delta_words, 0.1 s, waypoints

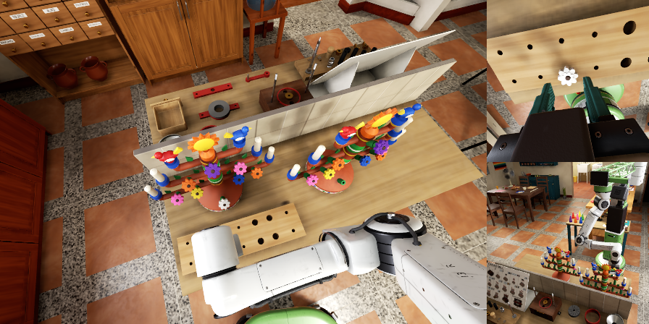R -52 627 12, 0 100 0, 96 0 29, 46. Base. Head -6 65. Camera 717, 0 91 42, 100 0 0

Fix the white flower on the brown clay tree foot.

R down 20 B500501500 E501500
